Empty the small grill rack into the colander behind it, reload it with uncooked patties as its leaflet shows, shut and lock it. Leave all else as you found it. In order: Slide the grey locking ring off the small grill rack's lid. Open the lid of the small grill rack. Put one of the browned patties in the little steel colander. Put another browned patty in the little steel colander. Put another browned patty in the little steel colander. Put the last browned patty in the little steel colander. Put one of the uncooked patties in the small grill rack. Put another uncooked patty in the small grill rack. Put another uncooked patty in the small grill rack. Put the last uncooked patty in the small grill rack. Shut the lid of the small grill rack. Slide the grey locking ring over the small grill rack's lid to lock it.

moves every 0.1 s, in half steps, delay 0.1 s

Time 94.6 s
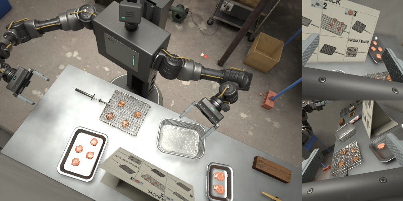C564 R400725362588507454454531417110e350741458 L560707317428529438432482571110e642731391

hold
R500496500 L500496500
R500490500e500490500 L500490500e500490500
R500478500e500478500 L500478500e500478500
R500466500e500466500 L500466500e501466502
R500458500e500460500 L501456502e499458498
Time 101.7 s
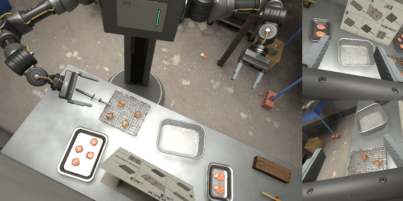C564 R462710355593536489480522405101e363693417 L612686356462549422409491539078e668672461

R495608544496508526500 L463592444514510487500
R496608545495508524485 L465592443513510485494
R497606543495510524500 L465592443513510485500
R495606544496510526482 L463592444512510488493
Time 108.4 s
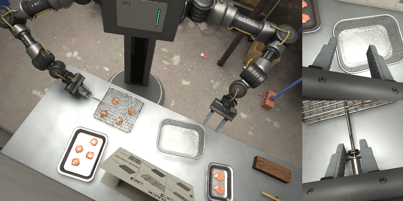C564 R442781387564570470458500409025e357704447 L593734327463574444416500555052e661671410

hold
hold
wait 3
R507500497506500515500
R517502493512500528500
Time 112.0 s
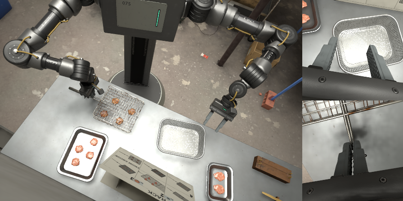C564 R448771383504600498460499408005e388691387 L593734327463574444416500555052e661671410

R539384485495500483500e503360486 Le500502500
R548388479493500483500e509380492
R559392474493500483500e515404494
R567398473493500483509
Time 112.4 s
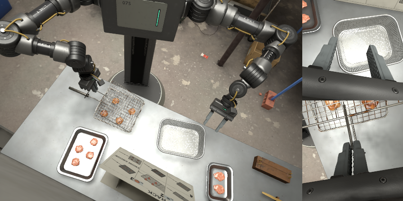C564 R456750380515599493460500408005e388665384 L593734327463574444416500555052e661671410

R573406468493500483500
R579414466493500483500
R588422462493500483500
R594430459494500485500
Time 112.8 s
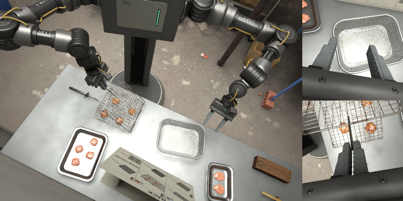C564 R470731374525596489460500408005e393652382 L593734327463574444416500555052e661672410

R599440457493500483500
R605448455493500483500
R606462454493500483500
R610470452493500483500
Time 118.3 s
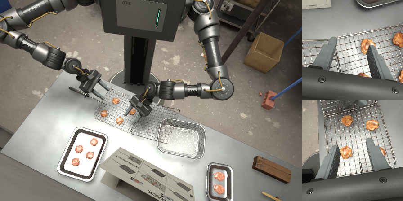C564 R466751375566569470460499408045e364685411 L495768347447571453434500575052e599705362

R394512548 L432520514
R394510546502500504505 L473508507498502501500
R394512548
R394510546
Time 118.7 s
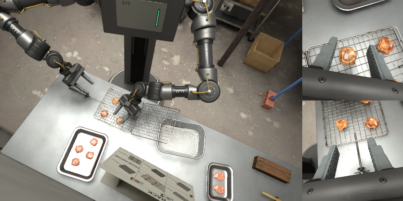C564 R444754385566570471460500408050e353681436 L484771349445570455437500577052e586710362

R394512546501500502500
R397512545
R432508529
R472502512501500502503
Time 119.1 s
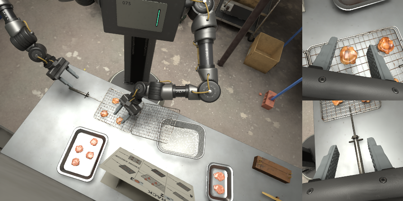C564 R424756394565570471460500409050e350675457 L484771349445570455437500577052e587710362

hold
hold
hold
hold
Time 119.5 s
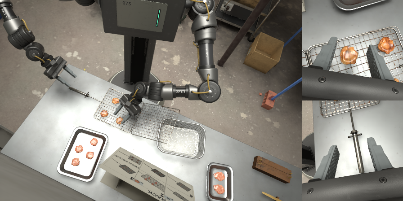C564 R423756394564571471460500409050e350674460 L484771349445570455437500577052e587710362

R498500501
R500500500
hold
hold
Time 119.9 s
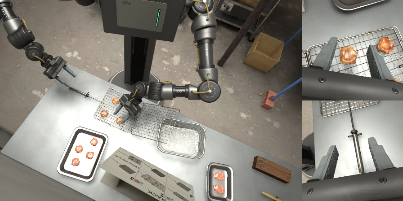C564 R423756394564571471460500409053e350674460 L484771349445570455437500577052e587710362

hold
hold
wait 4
L504530500
L507558501500500500497e504526514
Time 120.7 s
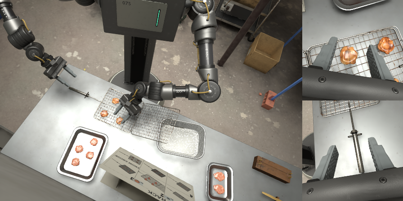C564 R423756394564571471460500409053e350674460 L484771349445570455437500577052e587710362

L507564501
L503542501
L501522502500500500497
hold
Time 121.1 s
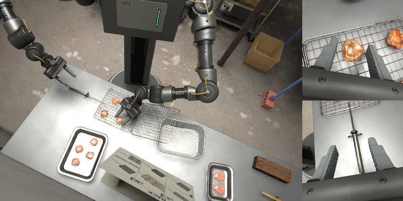C564 R423756394564571471460500409053e350674460 L485781349445570455437500577049e587715365

hold
L500500500500500500497
hold
L500500500500500500497
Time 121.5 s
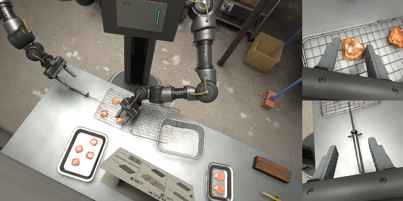C564 R423756394564571471460500409053e350674460 L485782349445570455437500577043e587716365

hold
L500500500500500500497
hold
L502500499500500500497
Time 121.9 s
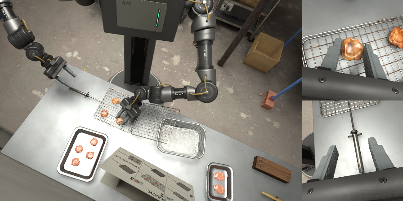C564 R423756394564571471460500409053e350674460 L485782349445570455437500577037e587716365

hold
L500500500500500500497
L500500500
hold
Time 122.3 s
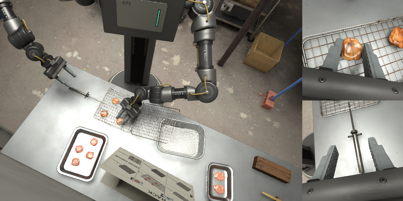C564 R423756394564571471460500409053e350674460 L485782349445570455437500577034e587716365

hold
L502454499
L508410499
L530392489503502497500
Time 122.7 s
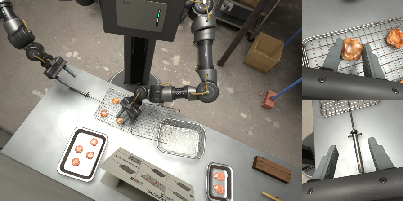C564 R423756394564571471460500409053e350674460 L485777349445570455437500577033e587715364

L558408483505506491500
L588428471507510486500
L604448468508510483500e573408488
L611458465510510483500e582412497
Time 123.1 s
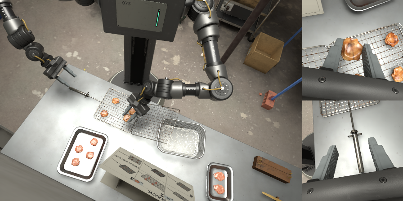C564 R423756394564571471460500409053e350674460 L497761346447574459440501580033e595700359

L614460466510512483500e582416508
L612460467510512483500
L612460467510512483500
L613460468511512484500
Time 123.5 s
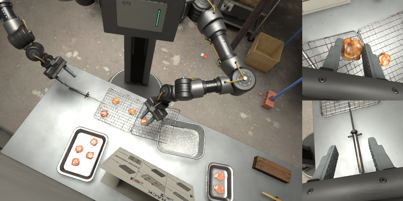C564 R423756394564571471460500409053e350674460 L519753339453582467446503584033e611684361

L614460466510512483500
L614464466510510483500
L614466466510510483500
L616472465510512483500
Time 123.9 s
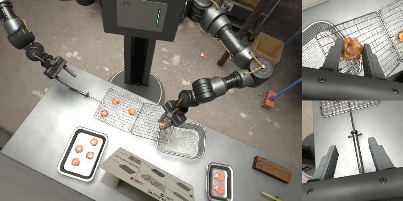C564 R423756394564571471460500409053e350674460 L541746332460589476453503588033e624674366

L616476465510512483500
L617488464510512483500e527466521
L617500464510512483500e522470516
L618512466510512483500
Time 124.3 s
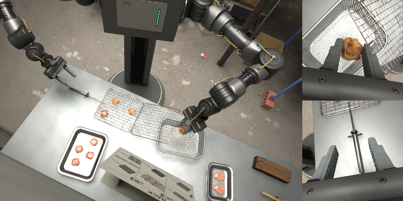C564 R423756394564571471460500409053e350674460 L564742325469594485461502592033e632667372

L610520467510510483500
L574516479506506489500
hold
hold
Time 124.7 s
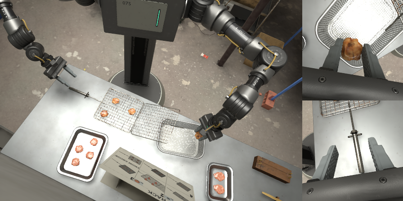C564 R423756394564571471460500409053e350674460 L581745320477597492467500594033e634664373

hold
hold
hold
L502534499
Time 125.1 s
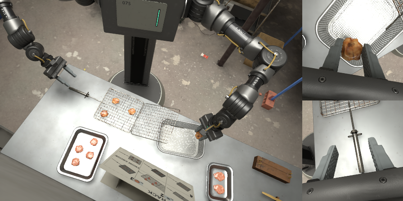C564 R423756394564571471460500409053e350674460 L581745320477597492467500594033e634664373

L502568499
L503592501
L502592499500500500500
L502592499
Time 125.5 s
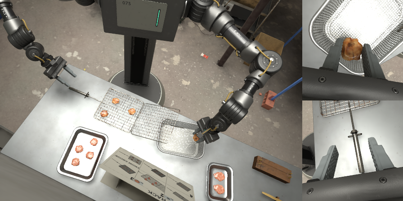C564 R423756394564571471460500409053e350674460 L582758320477597492467500594033e633670372

L500590500
L501590502
L503586501
L502564499
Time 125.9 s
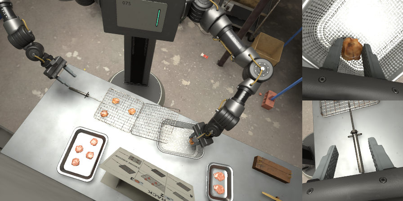C564 R423756394564571471460500409053e350674460 L582776320477597492467500594033e630680371

L500540500500500500510
L498516501
hold
L500502500
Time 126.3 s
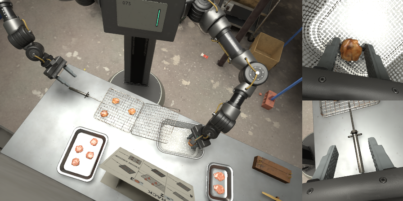C564 R423756394564571471460500409053e350674460 L582783320477597492467500594043e628685370

hold
hold
hold
L500452500
L500404500
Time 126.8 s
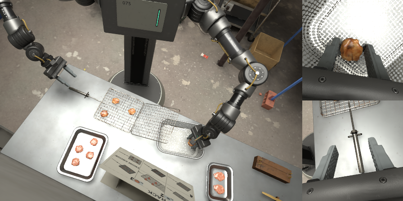C564 R423756394564571471460500409053e350674460 L582783320477597492467500594043e628685370

L499372498e524424505
L499374503e518422507
L493374505500500500500e517430508
L483382507499500503500e516438511
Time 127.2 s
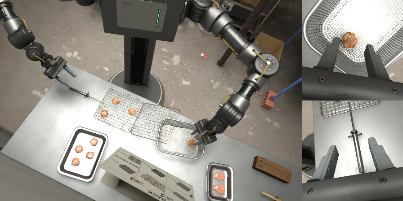C564 R423756394564571471460500409053e350674461 L582759320477597492467500594043e632673372

L454416524498498505500
L421450543496498511500
L399488559497498512500
L394508561496496515500
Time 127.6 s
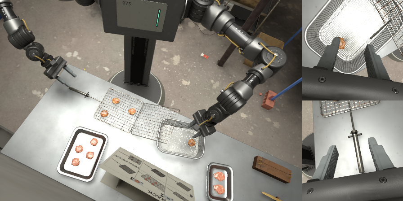C564 R423756394564571471460500409053e350674460 L571745326473596489466501594043e634665374

L389518561496496515500
L391520560494496516500
L391520560494496516500
L392522562494496516500e458532473
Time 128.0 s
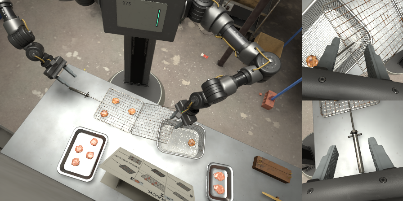C564 R423756394564571471460500409053e350674460 L550748338464592485463501593043e631671371

L392524562494496516500
L394526561494498516500
L391528560494496516500
L393530560496496515500
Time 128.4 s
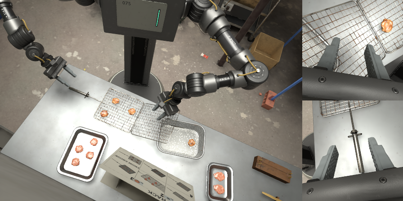C564 R423756394564571471460500409053e350674460 L529753350456587480461501592043e622678365

L395532559495496513500
L397534560493498514500e414562478
L397538560493496514500
L397540560494496516503
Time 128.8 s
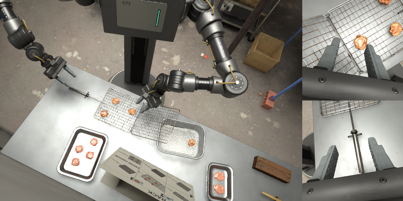C564 R423756394564571471460500409053e350674460 L508759361449582475458501591043e606689360

L398540557495496513500
L398540557493496514508
L397538558493496514500
L406534554495496513500
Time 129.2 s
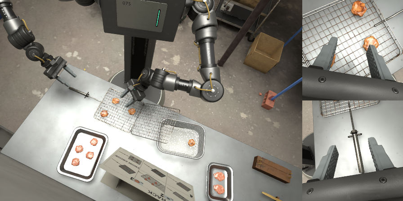C564 R423756394564571471460500409053e350674460 L488768373442576471455501589051e588706360

L439522535495498509500
L476510515
hold
hold
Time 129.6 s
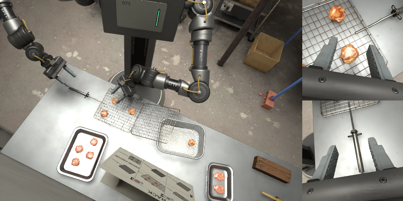C564 R423756394564571471460500409053e350674460 L477771379439572468454501589051e578718365

hold
L500528500
L500556500501500502497
L503562501e518530522
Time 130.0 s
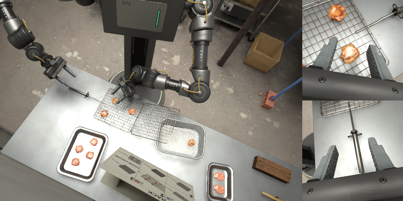C564 R423756394564571471460500409053e350674460 L477775379439572468454501589051e579719366

L502544499e510516513
L502524499500502500497e503508507
Le502506504
L500500500500500500500
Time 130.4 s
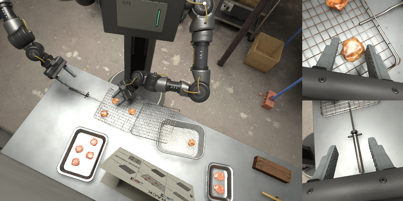C564 R423756394564571471460500409053e350674460 L478782379438572469455500589045e581724370

L500498500500500500497
hold
L500500500500500500497
hold
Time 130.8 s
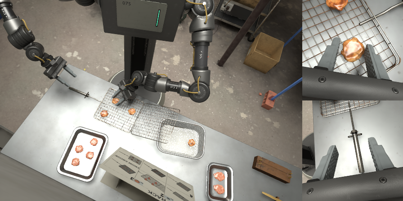C564 R423756394564571471460500409053e350674460 L478782379438572469455500589039e581724369

L500500500500500500497
hold
L502500499500500500497
hold
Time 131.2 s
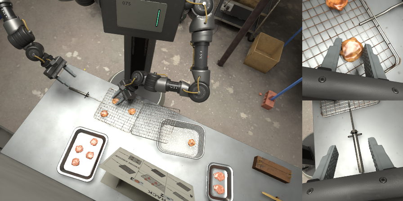C564 R423756394564571471460500409053e350674460 L477782379438572469455500589035e581724370

L500500500
L500500500500500500497
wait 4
L503454501
L508412499500498500500
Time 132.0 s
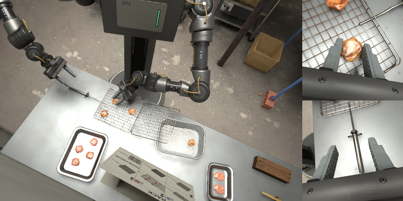C564 R423756394564571471460500409053e350674460 L477782379438572469455500589033e582724370

L530394485501494497500
L559412470505488496500e500406450
L587436455508482492500e523400453
L604458448509480492500e551408467
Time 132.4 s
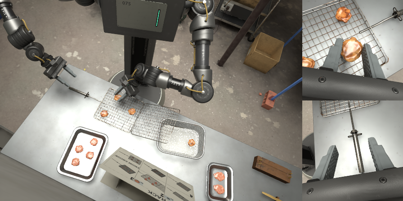C564 R423756394564571471460500409053e350674460 L483765377440573467451499587033e581712362

L611468445509480490500
L611470445509478490500
L612470447509478490500
L610470448509478492500
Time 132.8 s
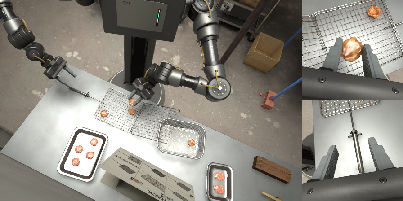C564 R423756394564571471460500409053e350674460 L503758367449578464440497580033e593696358

L610470448509480492500
L612470447509480492500
L611470450509480492500
L610470448509478490500e585446535
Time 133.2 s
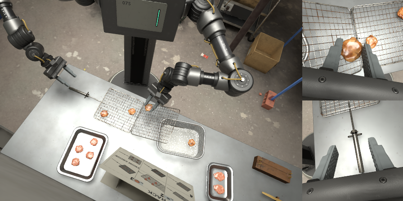C564 R423756394564571471460500409053e350674460 L525752356458583463429496571033e612684361

L608470449509478490500e580448539
L608472449508478492500e579452546
L611472450508480492500
L613474449509480492500
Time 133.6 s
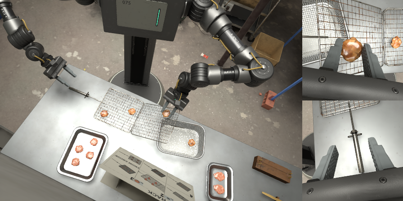C564 R423756394564571471460500409053e350673460 L546746346468587462420497559033e628675369

L610474448509478492500
L610482448509478492500
L610494448509478490500
L604508453507480491500
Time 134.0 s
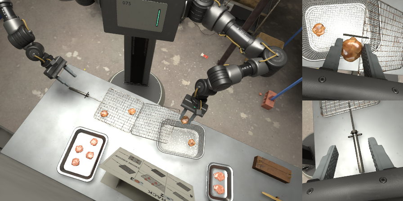C564 R423756394564571471460500409053e350674460 L568742336478591464412498547033e640669379

L568512471504488494500
L531506486
hold
hold
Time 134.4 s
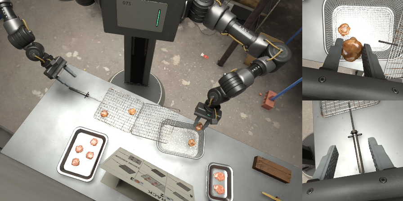C564 R423756394564571471460500409053e350674460 L582743330485593466408500539033e644669383

L498500501
hold
L503506501
L500536500
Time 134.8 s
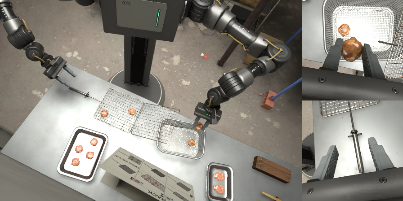C564 R423756394564571471460500409053e350674460 L582743330486593465408500539033e644669383

L500570500e497528497
L500592500
L500596500
L501596502
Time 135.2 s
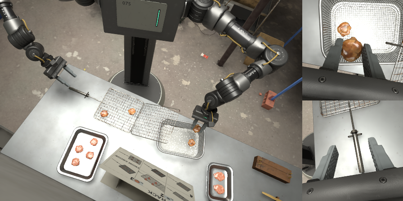C564 R423756394564571471460500409053e350674460 L582754330486593466408500539033e644674382

L501594502
L501594502
L501592502
L501568502
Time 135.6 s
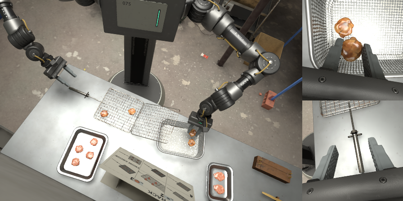C564 R423756394564571471460500409053e350674461 L582773330486593466408500539033e642684382

L500542500500498500510
L500516500
hold
L500500500
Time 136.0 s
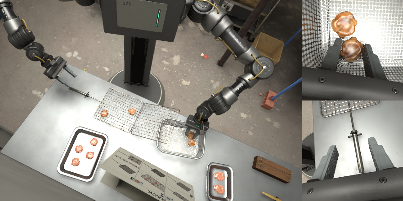C564 R423756394564571471460500409053e350674461 L582783330486593466408500538043e640690382

hold
hold
L500454500
L498408501e518444501
L496376502498502501500
